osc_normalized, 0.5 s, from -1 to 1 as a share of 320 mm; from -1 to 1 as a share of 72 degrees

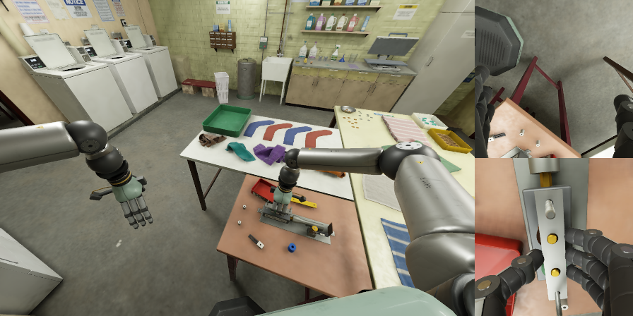R 500 -277 945, -6 3 -100, -88 48 7, 20, tips 0 -19 145, 23 19 146, 0 19 146, -23 19 146. L 497 284 1132, 1 -1 -100, 97 26 1, 126, tips 0 76 145, 23 -74 147, 0 -74 147, -23 -74 147. Base. Camera 138 -13 1657, 72 -12 -69, -16 -99 0

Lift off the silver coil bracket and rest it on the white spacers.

[-0.001, -0.001, 0.130, 0.000, 0.000, 0.000, 0.92, 0.000, 0.003, -0.001, 0.000, -0.003, 0.001, 0.000, -0.003, -0.001, 0.000, 0.000, 0.000, 0.000, 0.000, 0.000, 0.000, 0.000, 0.000, -1.00, 0.000, 0.000, 0.000, 0.000, 0.000, 0.000, 0.000, 0.000, 0.000, 0.000, 0.000, 0.000, 0.000, 0.000, 0.000]
